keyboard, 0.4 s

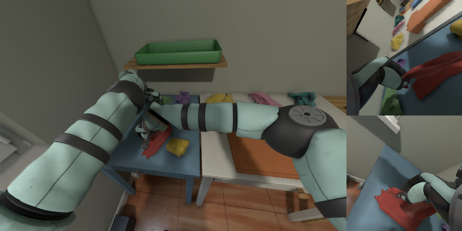R -147 404 287, 0 100 0, -83 0 56, 0, tips 14 38 103, 19 48 105, 4 45 104. L -129 404 529, 0 100 0, -95 0 -32, 0, tips 14 -35 103, 16 -49 105, 4 -47 104. Base. Head 17 29. Camera 1258, -5 68 73, 100 8 0

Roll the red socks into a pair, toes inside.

R> d1 f1 s1 L> d12 f2 e2 middle 0 1 1
